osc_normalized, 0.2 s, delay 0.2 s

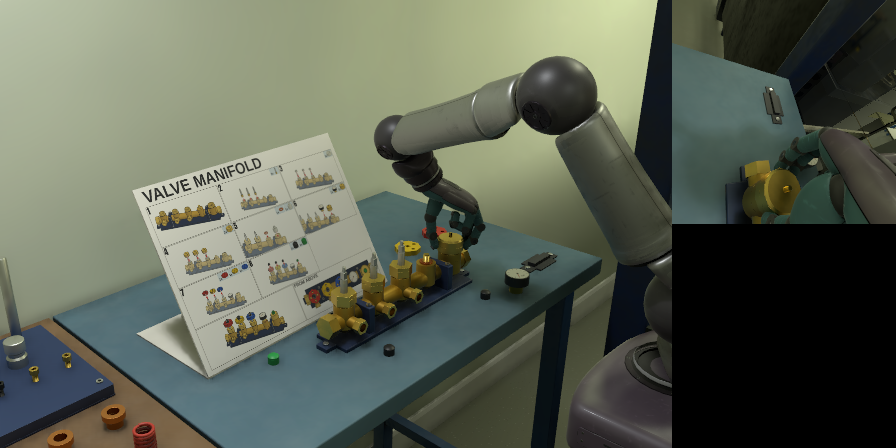R 500 -52 85, 2 0 -100, -59 -80 -1, 40, tips 15 17 124, 24 72 125, 6 72 125, -10 43 56, -22 41 51. Base. Camera -217 966 632, 65 -65 -38, -71 -70 -1

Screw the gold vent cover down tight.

[0.000, 0.000, 0.000, 0.000, -0.004, -0.111, 0.47, 0.000, 0.000, 0.000, 0.000, 0.000, 0.000, 0.000, 0.000, 0.000, 0.000, 0.000, 0.000, 0.000, 0.000, 0.000, 0.000, 0.000, 0.000]
